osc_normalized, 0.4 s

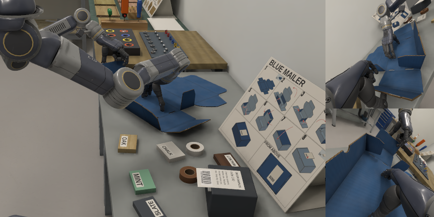R 595 -52 11, 1 1 -100, 3 100 1, 96, tips 14 -18 119, 21 111 121, 4 113 120, -12 114 117, -28 111 97. L 561 174 83, 14 -15 -98, -65 73 -21, 36, tips 15 -11 112, 15 -82 113, 6 -43 74, -10 -40 66, -21 -39 60. Base. Camera -151 -1119 649, 53 71 -45, 82 -57 7

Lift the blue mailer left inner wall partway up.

[0.000, 0.000, 0.000, 0.000, 0.000, 0.000, -1.00, 0.000, 0.027, 0.011, 0.000, -0.010, 0.002, 0.000, -0.008, 0.006, 0.000, 0.000, 0.000, 0.000, 0.000, 0.000, 0.054, -0.381, 0.285, -0.003, 0.007, 0.065, 0.26, 0.000, 0.000, 0.000, 0.000, 0.000, 0.000, 0.000, 0.000, 0.000, 0.000, 0.000, 0.000, 0.000, 0.000, 0.000, 0.000, 0.000, 0.000]
